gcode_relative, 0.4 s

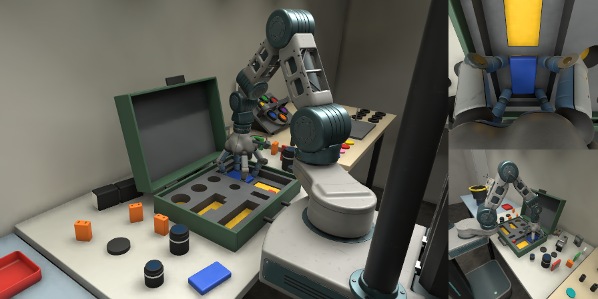R 467 -232 35, -1 0 -100, 71 70 -1, 82, tips 0 -51 157, 51 0 157, 0 50 157, -51 0 157. Base. Camera -92 680 563, 53 -76 -38, -81 -58 4

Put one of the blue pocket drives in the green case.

G91 G1 X-0.6 Y0.4 Z17.2 A0.0 B0.0 C0.0 S83.4
